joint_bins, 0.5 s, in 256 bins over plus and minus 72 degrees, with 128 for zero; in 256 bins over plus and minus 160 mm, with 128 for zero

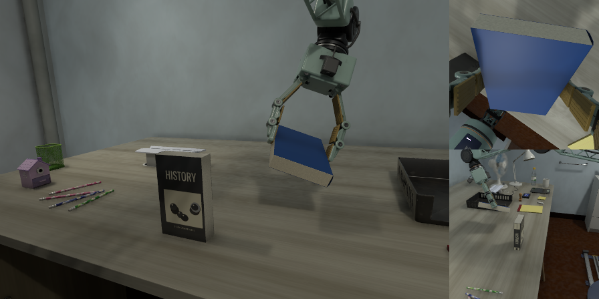R joints 6 76 32 7 102 -29, 963 -62 156, -49 18 -86, 29 -89 -35, 128. Torso joints 161. Camera 292 -181 292, 88 42 -21, 42 -91 -4

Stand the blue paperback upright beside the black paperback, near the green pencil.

119 129 120 130 131 82 167 128
